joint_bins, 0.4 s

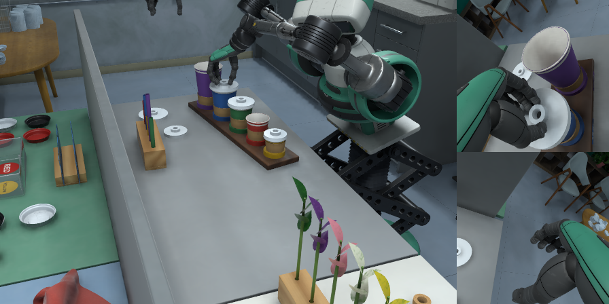R joints 146 61 -86 81 -102 100 -144, 579 -396 1113, 0 0 -100, 94 -35 0, 76, tips 15 1 125, 21 92 126, 4 92 125, -12 92 122, -27 93 108. L joints 144 9 -100 102 93 -54 56, 448 -177 929, 1 -2 -100, -71 70 -2, 26, tips 15 -23 124, 21 -64 126, 4 -63 125, -12 -58 122, -28 -60 110. Torso joints 101. Base. Camera 922 1284 1495, -28 -83 -48, -95 32 0

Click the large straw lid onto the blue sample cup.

128 127 128 126 128 128 127 201 128 128 128 128 128 128 128 128 128 128 128 128 128 128 128 128 127 123 129 125 133 131 28 128 126 128 128 128 128 128 128 128 128 128 128 128 128 128 128 128 128 128
